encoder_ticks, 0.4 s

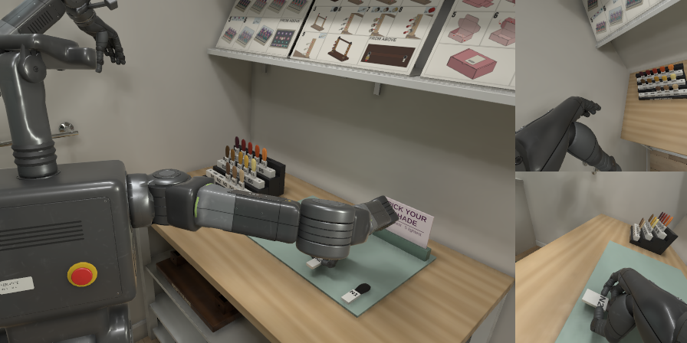R joints 92 134 -106 81 139 -81 -79, 57 -608 36, -10 32 -94, 93 35 2, 10, tips 18 29 107, 18 64 108, 7 45 63, -10 42 56, -22 42 51. L joints 136 -9 -69 39 89 -90 25, 509 -123 509, 7 -4 -100, -86 50 -8, 96, tips 15 12 123, 21 -106 124, 4 -106 125, -13 -107 122, -28 -104 102. Torso joints 223. Base. Camera -660 -179 650, 87 -30 -39, -31 -95 3
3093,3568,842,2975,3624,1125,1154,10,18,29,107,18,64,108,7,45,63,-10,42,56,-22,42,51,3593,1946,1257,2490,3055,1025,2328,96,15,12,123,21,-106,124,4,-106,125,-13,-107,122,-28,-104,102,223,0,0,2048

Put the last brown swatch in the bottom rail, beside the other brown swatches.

3049,3560,921,3161,3570,1316,1263,0,18,35,104,19,57,105,7,44,63,-11,42,56,-21,42,51,3594,1945,1258,2489,3055,1025,2327,96,15,12,123,21,-106,124,4,-106,125,-13,-107,122,-28,-104,102,223,0,0,2048
